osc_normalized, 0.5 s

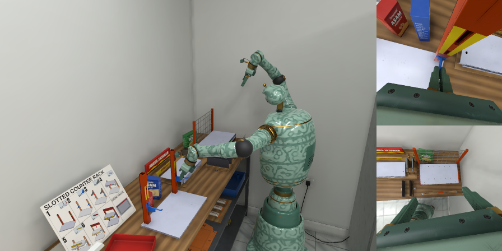R 415 -140 600, 49 0 -87, 38 -90 21, 110. L 400 606 133, 46 9 -88, 27 -96 4, 4. Base. Camera -519 1585 900, 62 -72 -31, -76 -65 -3

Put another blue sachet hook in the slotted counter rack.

[0.000, 0.000, 0.000, 0.000, 0.000, 0.000, -1.00, -0.010, 0.045, 0.012, 0.082, 0.017, -0.010, 1.00, 0.000, 0.000, 0.000]
